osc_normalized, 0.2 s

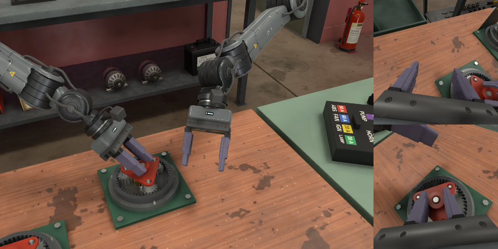R 339 -143 81, 46 57 -68, 77 -64 0, 33. L 438 -32 128, 60 -44 -67, -59 -81 0, 70. Base. Camera 944 -290 658, -74 32 -60, 40 92 0

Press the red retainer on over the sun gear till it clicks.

[0.003, 0.004, -0.015, 0.000, 0.000, 0.000, 0.51, 0.000, 0.000, 0.000, 0.000, 0.000, 0.000, -0.50, 0.000, 0.000, 0.000]
